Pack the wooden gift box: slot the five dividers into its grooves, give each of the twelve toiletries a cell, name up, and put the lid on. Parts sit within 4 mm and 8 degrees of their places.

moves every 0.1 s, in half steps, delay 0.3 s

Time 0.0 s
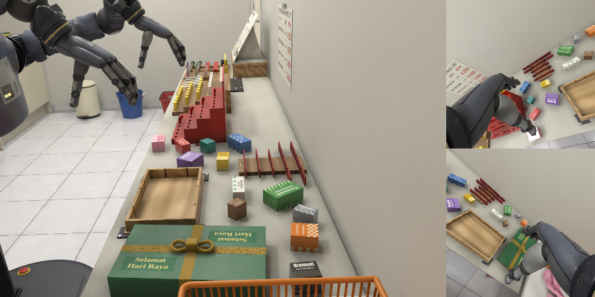C522 R441548450500600500600500510096t515488623i521606624m504606625r487607622l472604602e347495406 L457548544500600500400500490096t515512623i521394624m504394625r487393622l472396602e406522615

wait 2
Li501500500r500511501l500502501
Li502500500m501500500r500542494l502524507
Li502500500m502500500r502563467l506554496
Lr503550448l507560468
Ll505537455
Ll501511465
Ll500500486
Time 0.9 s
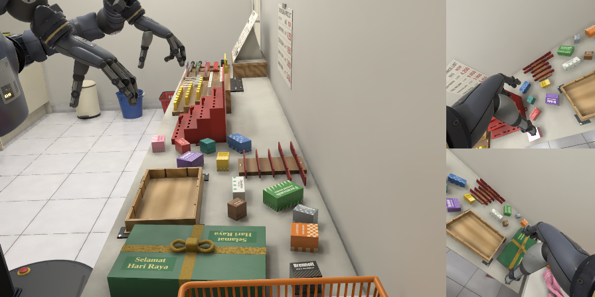C522 R441548450500600500600500510096t515488623i521606624m504606625r487607622l472604602e347495406 L457548544500600500400500490096t515512623i523394624m505394625r488451602l476439605e406522615

Lr500499495l500499494
hold
Ri501500500r500489501l500498501 Lr500500498
Ri502500500m501500500r500458494l502476507 Lr500500499
Ri502500500m502500500r502437467l506446496
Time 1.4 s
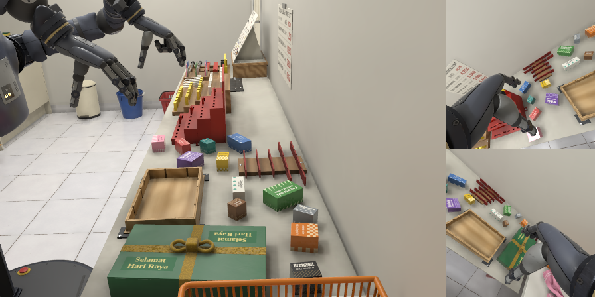C522 R441548450500600500600500510096t515488623i521606624m504606625r487607622l472604602e347495406 L457548544500600500400500490096t515512623i523394624m506394625r490460568l479461561e406522615

Rm502500500r503450448l507440468
Rl505463455
Rl501490465
Rl500500486
Rr500501495l500501494
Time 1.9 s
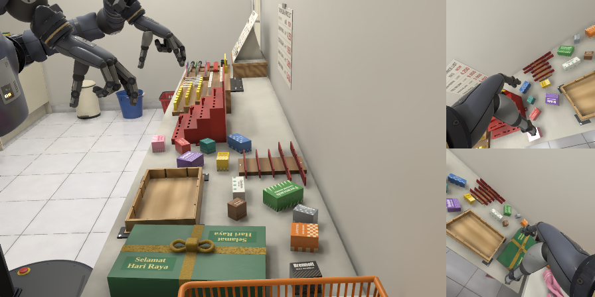C522 R441548450500600500600500510096t515488623i523605624m506606625r490540580l478541586e347495406 L457548544500600500400500490096t515512623i523394624m506394625r490460566l479461560e406522615

B505500498
B517500491
B532500483
B545499476
R510506498 B553499473
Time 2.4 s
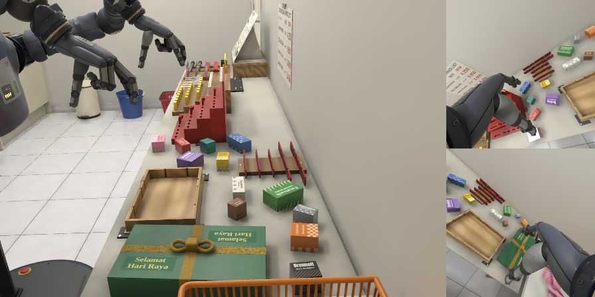C522 R441548449500600500600500509096t515488623i523606624m506606625r490540567l479539560e348495406 L458548544500600500400500491096t515512623i523394624m506394625r490460566l479461560e406522615

B554499473
B548499476
B537499480
B521500489
R494496502
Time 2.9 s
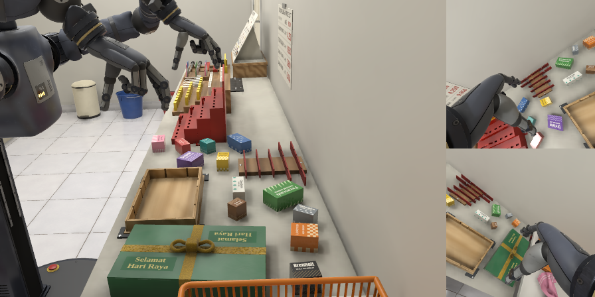C522 R460549440500600500600500500096t515488623i523606624m506606625r490540566l479539560e361495405 L486549533500600500400500499096t515512623i523394624m506394625r490460566l479461560e437522609

hold
hold
hold
hold
hold
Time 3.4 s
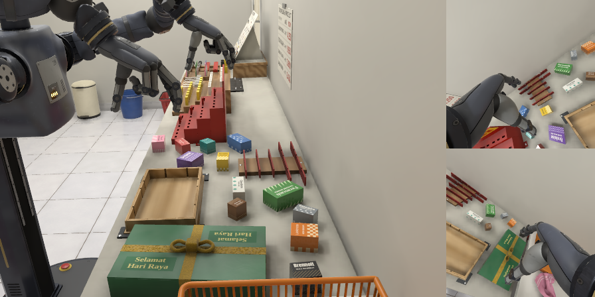C522 R464548437500600500600500497096t515488623i523606624m506606625r490540566l479539560e367495405 L492548529500600500400500503096t515512623i523394624m506394625r490460566l479461560e450522605

hold
hold
hold
hold
Rt500507501i500489501m500493500 L523526500499500498500t500493501i501511501m500508500
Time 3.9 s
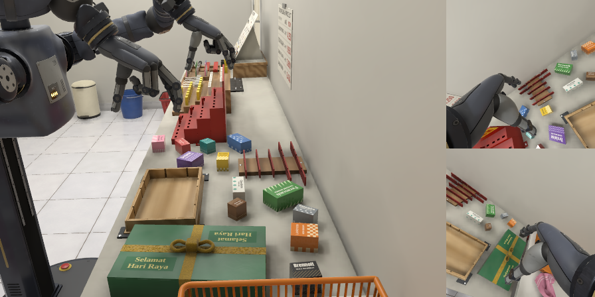C522 R465548437500600500600500498096t515488623i523606624m506606625r490540566l479539560e367495405 L492548529500600500400500502096t515512623i523394624m506394625r490460566l479461560e450522605

Rt500512501i500485501m500488500 L546552502500500494500t500488501i501515501m500512500
Rt500512501i501487500m500488500 L560570506500500494500t500488501i500513500m500512500
Rt500512500i501489500m500488500 L568578505499500492500t500488500i500511500m500512500
Rt500513500i500488500m500488500 L570580504499498492500t500487500i500512500m500512500
Rt500513500i500488500m500488500 L567580503501498491500t500487500i500512500m500512500e505538492
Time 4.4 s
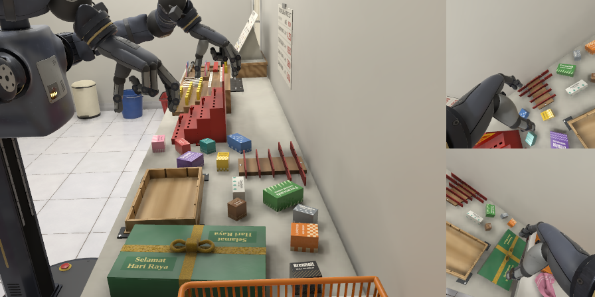C522 R465548437500600500600500498083t515497624i523592625m506597625r490540566l479539560e367495405 L499555529502600500400502502082t515503624i524407625m506403625r490460566l479461560e451526605

Rt500512500i500488500m500488500 L567580503500500489500t500488500i500512500m500512500
Rt500511500i500488500m500488500 L569580502498500490500t500489500i500512500m500512500
Rt500510500i500488500m500488500 L570580504499500492500t500490500i500512500m500512500
Rt500509500i500489500m500488500 L570580504498500490500t500491500i500511500m500512500
Rt500510500i500494500m500489500 L569580502500500489500t500490500i500505500m500511500e502540471
